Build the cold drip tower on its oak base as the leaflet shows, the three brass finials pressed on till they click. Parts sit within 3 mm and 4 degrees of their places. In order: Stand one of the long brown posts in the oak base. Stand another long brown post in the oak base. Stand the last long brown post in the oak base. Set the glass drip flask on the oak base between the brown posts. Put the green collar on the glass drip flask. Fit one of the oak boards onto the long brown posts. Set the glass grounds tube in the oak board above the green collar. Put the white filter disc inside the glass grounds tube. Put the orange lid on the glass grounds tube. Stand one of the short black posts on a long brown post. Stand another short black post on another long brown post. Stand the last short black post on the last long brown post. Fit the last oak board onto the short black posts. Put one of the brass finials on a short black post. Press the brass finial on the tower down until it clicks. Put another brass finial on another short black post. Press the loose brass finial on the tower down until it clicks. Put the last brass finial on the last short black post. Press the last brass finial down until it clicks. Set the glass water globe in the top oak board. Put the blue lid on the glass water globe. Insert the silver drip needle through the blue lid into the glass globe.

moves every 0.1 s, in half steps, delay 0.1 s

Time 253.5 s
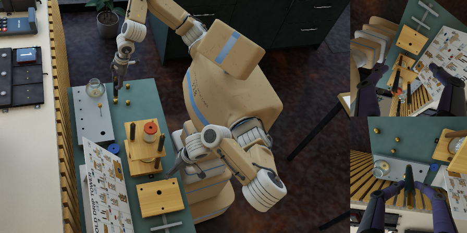C556 R479794480482598494536501407015t500486645i500517646e498708533 L540780377488598513427500431091t500554646i500447647e590708331

R589476437499510498500e513470433
R588480435499510498500e516474425
R586482434499510498500e520476420
R586484434498508496500e527478419
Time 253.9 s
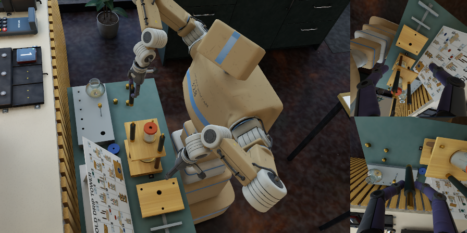C556 R497790466482598496529501404015t500486645i500517646e502701517 L540780377488598513427500431091t500554646i500447647e590708331

R583486438498508496500
R573488445499506498500
R561492456499504498500
R541500470499502498500
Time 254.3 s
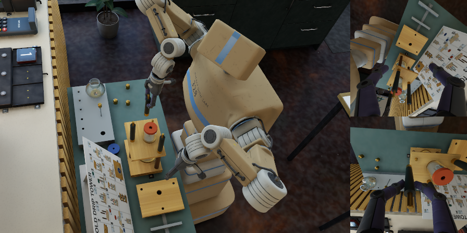C556 R514787453482598496524501403015t500486645i500517646e509698502 L540780376488598513427500431091t500554646i500447647e590708331

R521510487
R510510497
R504504503
hold
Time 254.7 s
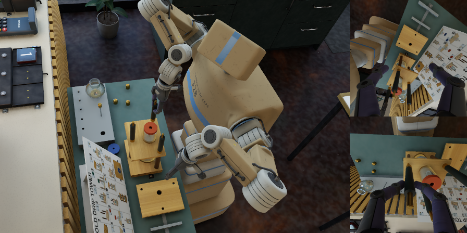C556 R518789450483598496523500403015t500486645i500517646e510699499 L540780377488598513427500431091t500554646i500447647e590708331

R501498502
hold
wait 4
R500498504
hold
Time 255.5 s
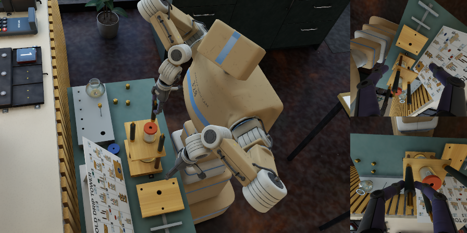C556 R517789450483598496523500403015t500486645i500517646e509699499 L540780376488598513427500431091t500554646i500447647e590708331

R500498504
hold
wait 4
R502500504
R502502504
